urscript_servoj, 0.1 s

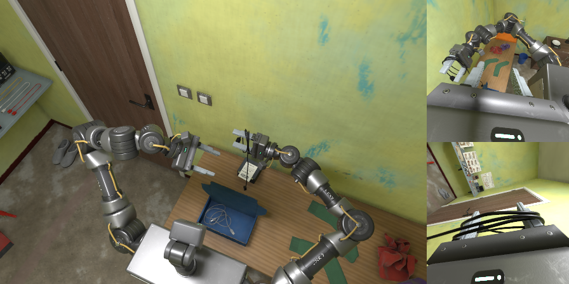R joints 107 36 -93 102 2 23 -164, 535 25 780, 1 100 -1, 0 1 100, 79. L joints 138 35 -63 111 -56 33 -55, 341 28 918, 22 -83 -52, -97 -14 -19, 58. Torso joints 935. Base. Camera -61 -196 1793, 46 25 -85, 41 -91 -5
servoj([1.8623, 0.6221, -1.6255, 1.7829, 0.0399, 0.4059, -2.8643]) # right
rq_move(71) # right
servoj([2.4083, 0.6190, -1.0942, 1.9400, -0.9813, 0.5739, -0.9593]) # left
rq_move(120) # left
set_torso([0.935])
set_base([0.000, 0.000, 0.0000])

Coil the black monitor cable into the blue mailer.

servoj([1.9021, 0.6198, -1.6007, 1.7821, 0.0177, 0.4061, -2.8187]) # right
rq_move(70) # right
servoj([2.0780, 0.7553, -0.9589, 2.1029, -0.6986, 0.4335, -0.6783]) # left
